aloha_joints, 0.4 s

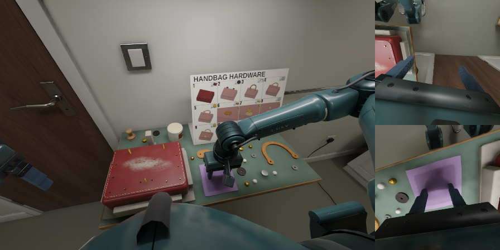R joints 97 46 -119 131 -102 69 -92, 315 -163 22, -1 -1 -100, 3 100 -1, 50. L joints 114 88 -101 131 -82 99 -145, 306 349 173, 0 1 -100, 16 99 1, 110. Torso joints 349. Base. Head -10 43. Camera 111 -14 482, 72 -13 -68, -18 -98 0
[1.985, 1.537, -1.766, 2.295, -1.424, 1.730, -2.536, 1.00, 1.700, 0.795, -2.082, 2.282, -1.774, 1.202, -1.608, 0.46, 0.349, 0.000, 0.000, 0.000, -0.176, 0.751]

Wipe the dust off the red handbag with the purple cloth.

[1.985, 1.536, -1.766, 2.294, -1.424, 1.729, -2.536, 1.00, 1.682, 0.791, -2.091, 2.273, -1.797, 1.191, -1.604, 0.46, 0.349, 0.000, 0.000, 0.000, -0.176, 0.750]
